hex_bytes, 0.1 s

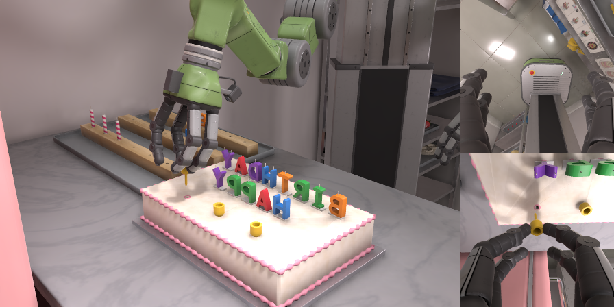R -85 279 691, -26 94 -23, 66 0 -75, 12, tips 18 -14 146, 18 14 147, -18 22 147, -18 -22 147. L 504 365 910, 0 100 0, -100 0 4, 126, tips 18 74 147, 18 -74 147, -18 -74 147, -18 74 147. Base. Camera 414, 0 36 93, 100 1 0

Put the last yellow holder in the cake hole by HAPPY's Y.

80D8038177AD7F7822FFF800800800800800800800800800800800800800800800800800800000800800800800800800800800800800800800800800800
